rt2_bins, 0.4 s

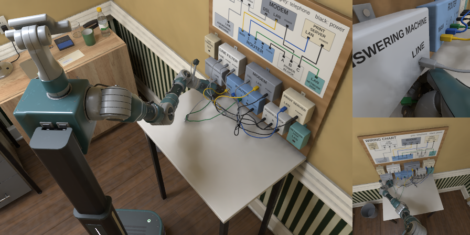R 623 -504 18, 60 -38 -71, -54 -84 -1, 14, tips 15 27 124, 15 67 125, 6 43 74, -10 40 66, -22 39 60. Base. Camera -626 -485 1248, 64 11 -76, 8 -99 -8

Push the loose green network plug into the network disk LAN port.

0 128 128 124 128 128 128 219 128 128 128 128 128 128 128 128 128 128 128 128 128 128 128 128 128 128
